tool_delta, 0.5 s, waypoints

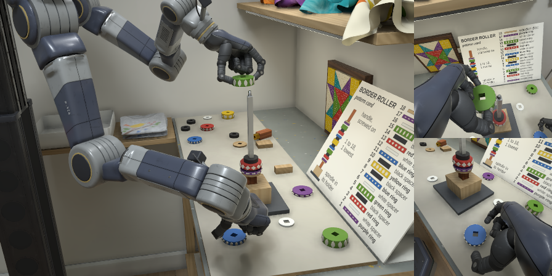R 30 494 763, -29 88 38, 80 0 60, 39, tips 15 10 115, 15 84 116, 6 44 74, -10 41 66, -21 39 59. L 75 231 973, 16 88 -44, -94 0 -34, 33, tips 15 -14 111, 15 -79 111, 7 -45 63, -10 -42 56, -22 -42 51. Base. Camera 544, -2 35 94, 100 5 0

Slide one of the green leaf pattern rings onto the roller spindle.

R500500500500500500501t500501501i500499500m500500500r500500500l500500499 L528500519500498499485t500494499i501506499m500500500r500500501l500500500 B500500500
